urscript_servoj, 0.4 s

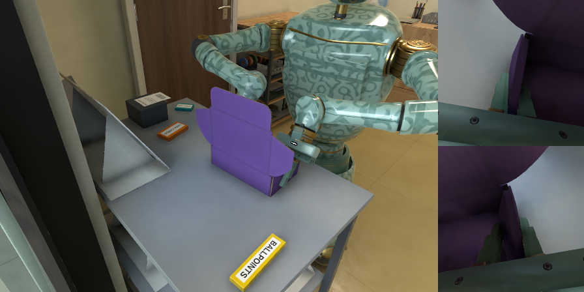R joints 103 29 -98 109 77 -94 117, 600 -92 38, 58 -1 -81, -3 -100 0, 27. L joints 100 33 -97 109 75 -90 110, 602 109 26, 57 -2 -82, -2 -100 1, 9. Torso joints 190. Base. Camera 1159 381 534, -62 -55 -55, -66 75 0
servoj([1.8051, 0.4982, -1.7163, 1.8962, 1.3497, -1.6403, 2.0356]) # right
rq_move(192) # right
servoj([1.7527, 0.5694, -1.6854, 1.9085, 1.3018, -1.5740, 1.9144]) # left
rq_move(234) # left
set_torso([0.190])
set_base([0.000, 0.000, 0.0000])

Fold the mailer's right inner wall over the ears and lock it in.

servoj([1.8212, 0.5202, -1.7043, 1.9049, 1.3786, -1.6406, 2.0120]) # right
rq_move(224) # right
servoj([1.7504, 0.5681, -1.6868, 1.9039, 1.2995, -1.5721, 1.9131]) # left
rq_move(255) # left
set_base([0.000, 0.000, 0.0003])
